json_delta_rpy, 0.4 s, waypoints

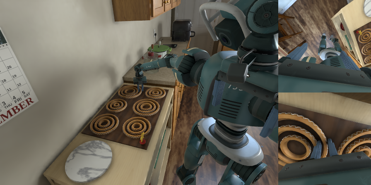R 88 -754 20, -1 0 -100, -94 34 1, 23. L 244 154 470, 0 0 -100, 0 -100 0, 110. Base. Camera 552 310 715, -33 -78 -53, -90 43 -7

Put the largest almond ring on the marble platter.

{"right": {"position": {"x": 0.1, "y": -0.1, "z": 0.0}, "rotation": {"roll": 0.5, "pitch": 0.0, "yaw": 0.3}, "grip": 0.08}, "left": {"position": {"x": 0.4, "y": -0.7, "z": 0.1}}, "base": {"forward": -0.2, "left": -0.2, "turn_left": 0.0}}
